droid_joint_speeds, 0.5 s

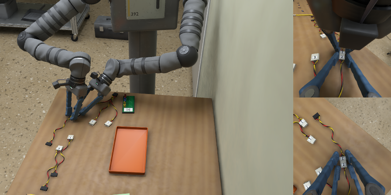R joints 17 58 -39 127 80 -123 -35, 402 -365 17, 18 -26 -95, -80 -59 0, 21. L joints 61 -10 -114 91 16 -64 -75, 375 -329 19, 50 -69 -52, -81 -59 0, 22. Camera 1490 -184 971, -77 11 -63, 13 99 1

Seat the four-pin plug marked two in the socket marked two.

[0.01, 0.00, 0.00, 0.01, 0.01, -0.01, 0.01, 0.75, 0.01, 0.00, 0.00, 0.00, 0.00, 0.00, 0.00, 0.74]
